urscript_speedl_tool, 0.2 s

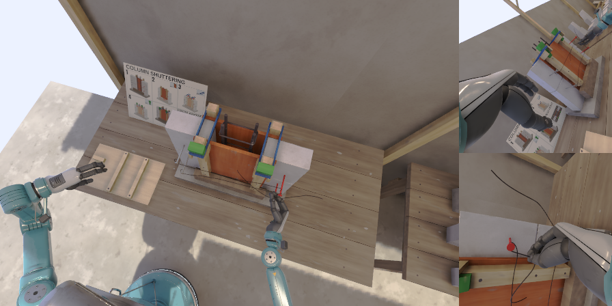R 186 932 184, -36 -29 89, 73 50 46, 0, tips 15 43 124, 21 51 125, 4 49 124. L -449 840 235, 41 82 40, -74 56 -37, 66, tips 15 -6 125, 21 -87 126, 4 -87 126. Base. Camera 1203, 2 93 36, 100 -2 0

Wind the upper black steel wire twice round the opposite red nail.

speedl(in_tool([0.021, 0.032, -0.022, -0.09, -0.37, -0.56]), a=5) # right
rq_move(255) # right
set_thumb([0.000, 0.000, 0.000]) # right
set_index([0.000, 0.000, 0.000]) # right
set_middle([0.000, 0.000, 0.000]) # right
speedl(in_tool([0.000, 0.000, 0.000, 0.00, 0.00, 0.00]), a=5) # left
rq_move(79) # left
set_thumb([0.000, 0.000, 0.000]) # left
set_index([0.000, 0.000, 0.000]) # left
set_middle([0.000, 0.000, 0.000]) # left
set_base([0.000, 0.000, 0.00])
